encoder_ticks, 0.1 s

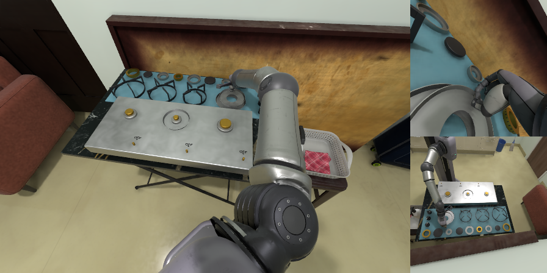R joints 109 56 15 52 -84 -14 55, 555 -601 736, 14 -12 -98, 73 -66 18, 0, tips 12 34 90, 16 44 92, 5 38 55, -8 36 49. Torso joints 632. Base. Head -40 55. Camera 105 -48 1294, 44 -37 -82, -64 -77 0
3289,2683,2221,2637,1097,1885,2673,0,12,34,90,16,44,92,5,38,55,-8,36,49,632,0,0,2048,1593,2674

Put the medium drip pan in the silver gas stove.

3271,2690,2253,2622,1130,1871,2622,0,13,36,89,16,43,91,5,37,55,-8,36,49,632,0,0,2048,1594,2674
